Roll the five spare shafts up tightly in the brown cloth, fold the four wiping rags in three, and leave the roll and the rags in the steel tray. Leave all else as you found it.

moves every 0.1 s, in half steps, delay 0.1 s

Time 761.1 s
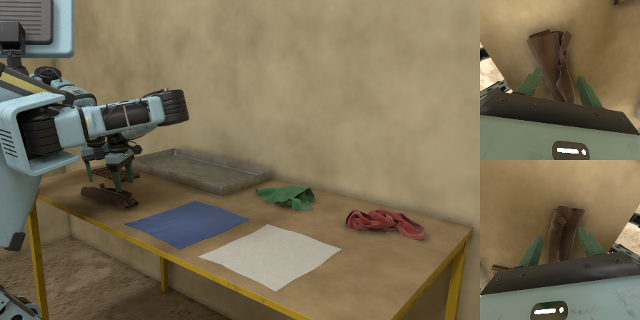C515 R400625628508599506470508405069e450548573 L374624648506599508589491544069e317541690

R493504505495534507504 L501502496492466503504
R493504505495534507500 L501502496491466505500
R493502503497532508500 L502502498493468503500
R495500503497526506500e500502502 L502502498493474503500
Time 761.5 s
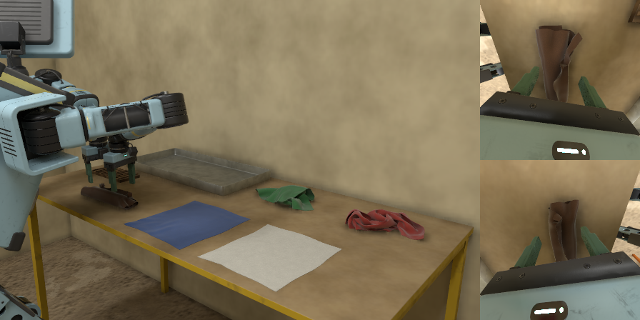C515 R398625629503600502446503416078e449550574 L374625648502600503575497566078e317543691

R498500502497518504500 L500502498496482501500e500498500
hold
R500500500500502500503 L500498500500498500503
hold
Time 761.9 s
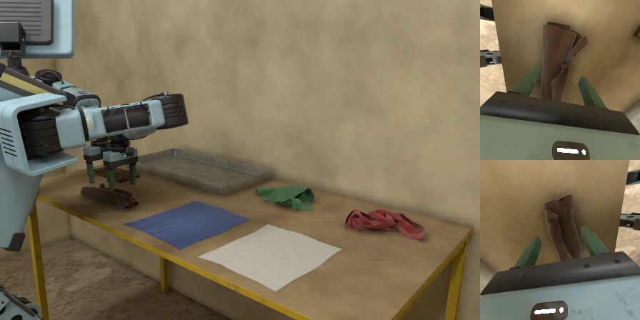C515 R397625629500600500435500424078e449550575 L374625648500600500565500576078e317543691

hold
hold
hold
R500506500500498500500 L500506498500498500500
R500512500500496500500 L499512496500496500497
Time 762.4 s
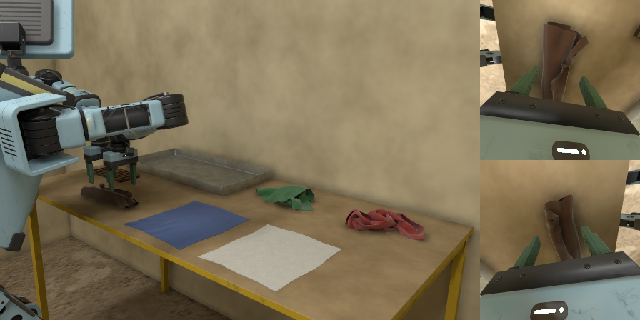C515 R397625629501600500435500424081e449551575 L374625647500600500565500576081e317543691

R498520500500494500497 L495520495500494500500
R498524500500492500500 L495526493500492500500
R498528498500492502500 L495528493500492500500
R500526500500494500500 L497526495
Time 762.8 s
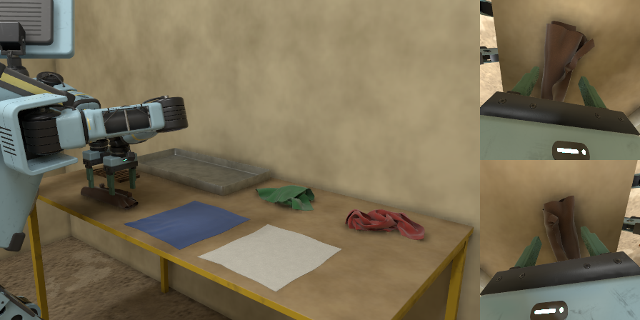C515 R397630629500600500439500421078e449553575 L373630646500600500561500579078e317546691

R500524500 L496524497500498500500
R500522500 L498524500
R500522500e500506502 L500522500
R500522500 L502522500
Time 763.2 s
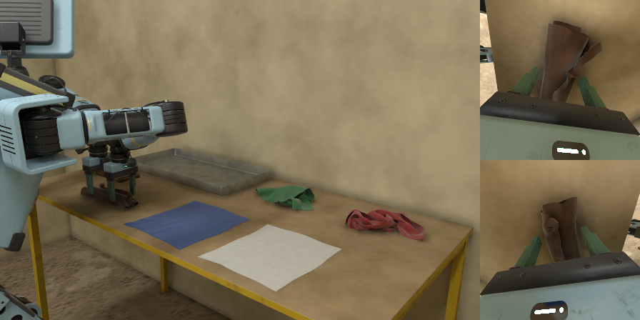C515 R397635629501600500440500420078e449556576 L373635646500600500560500580078e318549691

R500520500 L500520500
R500518500 L498518502
R500514500 L500514502
R500510500 L500510500
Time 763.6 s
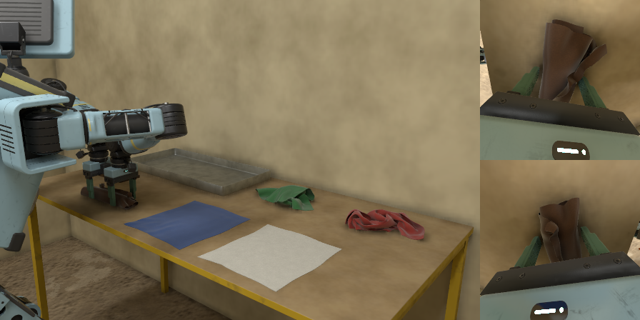C515 R397639629501600500440500420078e448558577 L373639646500600500560500580078e319552691

R500506500 L500508498
R500504500
L500502500
hold
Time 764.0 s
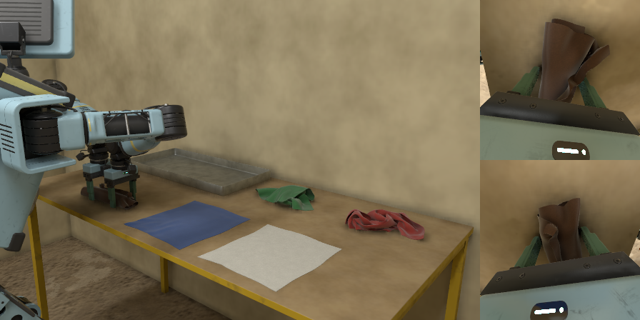C515 R397641629501600500440500420078e448559577 L373640646500600500560500580078e319553691

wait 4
R500500500500500500496 L500500500500500500496
hold
hold
hold
R500500500500500500497 L500500500500500500497
